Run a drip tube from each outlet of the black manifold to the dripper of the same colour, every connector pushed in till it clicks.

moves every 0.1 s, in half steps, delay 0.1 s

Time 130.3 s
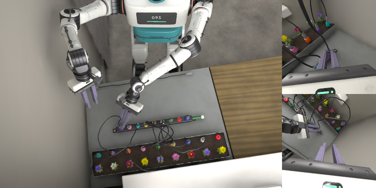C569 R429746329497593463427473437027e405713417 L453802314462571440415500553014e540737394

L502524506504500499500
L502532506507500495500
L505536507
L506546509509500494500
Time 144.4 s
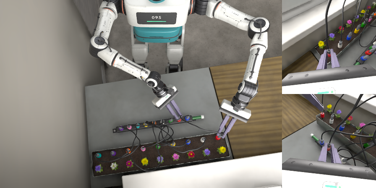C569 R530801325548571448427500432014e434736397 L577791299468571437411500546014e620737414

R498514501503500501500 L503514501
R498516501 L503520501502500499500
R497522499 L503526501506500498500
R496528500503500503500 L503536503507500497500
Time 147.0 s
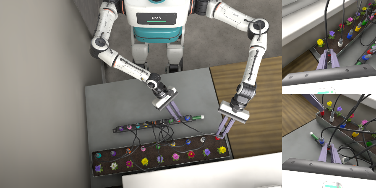C569 R530805325549571449427501432014e434738397 L577795299468571437411500545014e620739414

hold
hold
hold
R498500501 L502506506
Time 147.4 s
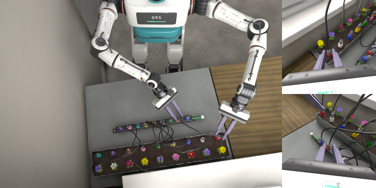C569 R530804325549570448427501432027e434738396 L577794299468571437411500546027e620739413

R490490508 L508494514
R482474520 L512476525
R471454535 L517454543
R461436548 L523436558
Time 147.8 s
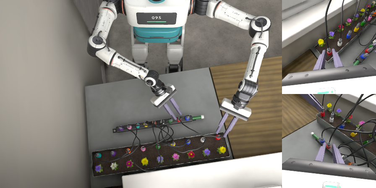C569 R527800328549570448427501432027e431736397 L578790303468571437411500545027e622738416

R460428557e444446531 L523428564
R463430558502500499500e447448534 L520430565
R468444556e455458533 L516442562
R472458550 L511456554
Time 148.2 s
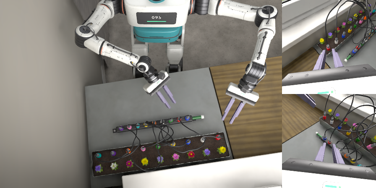C569 R519785340549570448427501432027e419725404 L583775317468571437411500545027e630735428

R483472537 L507474538
R490486523 L503486525
R496496510 L501496513
hold
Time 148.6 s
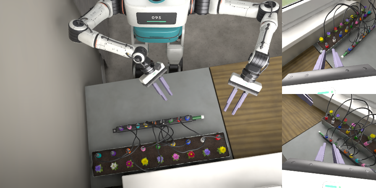C569 R516780347549570449427501432027e413721408 L584770324468571437411500545027e633736435

hold
hold
hold
L500500500
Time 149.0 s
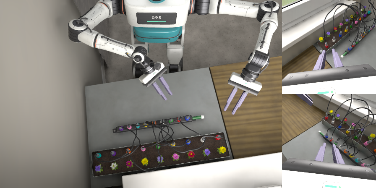C569 R515780347549571449427501432027e413721408 L584770324468571437411500545027e634736435

hold
hold
hold
hold
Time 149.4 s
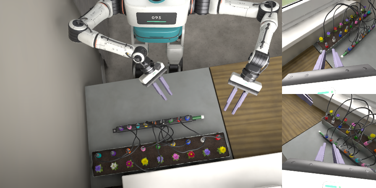C569 R515780347549571449427501432027e413721408 L584770324468571437411500545027e634736435

done
